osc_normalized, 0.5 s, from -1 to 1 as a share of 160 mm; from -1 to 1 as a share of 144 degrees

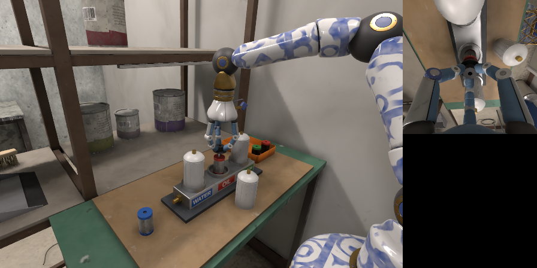R 530 -40 167, 0 0 -100, -78 63 0, 20, tips 0 -18 145, 16 9 146, -15 8 146. Base. Camera 151 445 460, 64 -67 -38, -72 -70 3

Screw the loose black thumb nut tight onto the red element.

[0.001, -0.001, -0.075, 0.000, 0.000, 0.000, 0.93, 0.000, 0.000, 0.000, 0.000, 0.000, 0.000, 0.000, 0.000, 0.000, 0.000, 0.000, 0.000]
